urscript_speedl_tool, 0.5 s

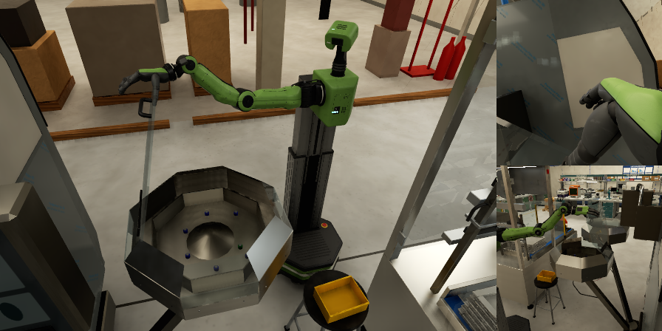R -386 469 1015, -32 57 -75, -91 -40 9, 96, tips 16 -12 122, 21 105 124, 4 107 125, -12 107 122. Camera 2072, 0 61 79, 100 0 0

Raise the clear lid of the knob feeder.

speedl(in_tool([-0.112, 0.093, 0.068, -0.41, 0.15, 0.09]), a=5)
rq_move(0)
set_thumb([0.000, 0.000, 0.000])
set_index([0.000, 0.000, 0.000])
set_middle([0.000, 0.000, 0.000])
set_ring([0.000, 0.000, 0.000])
